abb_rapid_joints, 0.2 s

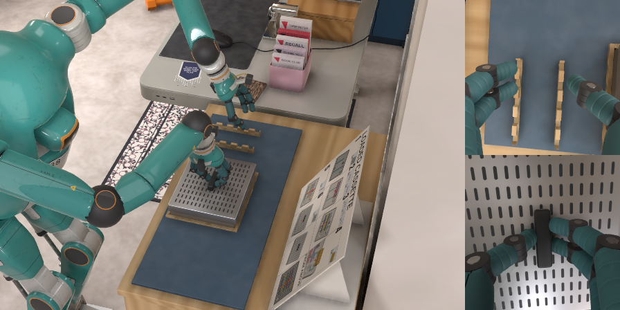R joints 89 15 -56 76 64 -85 69, 496 138 813, 6 26 -96, 100 5 7, 10, tips 0 -13 145, 12 14 146, -12 14 146. L joints 108 93 -103 121 -117 55 -23, 513 356 857, 43 10 -89, 6 -99 -8, 50, tips 0 34 145, 12 -33 147, -12 -33 146. Torso joints 419. Base. Camera 968 -1088 2110, -24 69 -68, 95 32 0
T_ROB_R: MoveAbsJ [89.1,14.6,-56.3,76.3,64.1,-84.8,69.5], vmax, fine, tool0;
T_ROB_R: g_MoveTo 9.5;
T_ROB_R: Set_thumb [0.0,-12.9,144.6];
T_ROB_R: Set_index [11.5,13.9,146.1];
T_ROB_R: Set_middle [-11.5,13.6,145.8];
T_ROB_L: MoveAbsJ [107.8,92.5,-102.9,121.1,-117.3,55.2,-23.3], vmax, fine, tool0;
T_ROB_L: g_MoveTo 49.6;
T_ROB_L: Set_thumb [0.0,33.6,145.3];
T_ROB_L: Set_index [11.5,-32.8,146.6];
T_ROB_L: Set_middle [-11.5,-33.3,146.4];
Set_torso [419.5];
Set_base [0.0,0.0,0.0];

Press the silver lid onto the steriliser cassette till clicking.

T_ROB_R: MoveAbsJ [88.4,14.3,-57.0,75.5,63.8,-84.3,69.1], vmax, fine, tool0;
T_ROB_R: g_MoveTo 0.0;
T_ROB_R: Set_thumb [0.0,11.8,131.2];
T_ROB_R: Set_index [11.5,-6.5,137.0];
T_ROB_R: Set_middle [-11.5,-6.8,136.9];
T_ROB_L: MoveAbsJ [107.9,92.6,-102.8,120.9,-117.0,55.2,-23.6], vmax, fine, tool0;
T_ROB_L: g_MoveTo 49.7;
T_ROB_L: Set_thumb [0.0,33.3,145.3];
T_ROB_L: Set_index [11.5,-32.6,146.7];
T_ROB_L: Set_middle [-11.5,-33.4,146.3];
Set_base [0.0,0.1,0.0];
